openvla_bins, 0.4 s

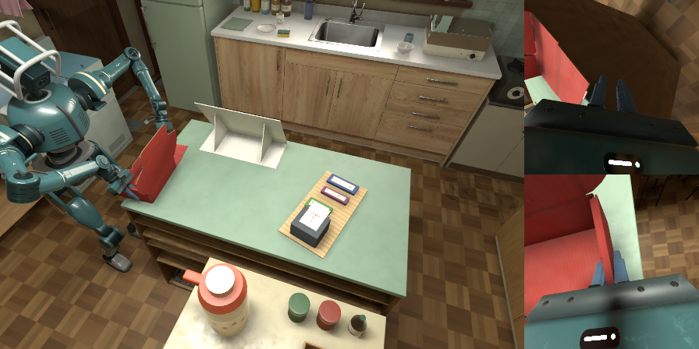R -553 97 1349, 54 67 52, -27 72 -64, 10. L -518 -166 1667, 15 97 19, -2 -19 98, 20. Base. Camera 1945, -1 -67 -74

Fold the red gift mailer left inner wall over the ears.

128 128 128 128 128 128 19 128 121 119 128 128 128 46 128 128 128
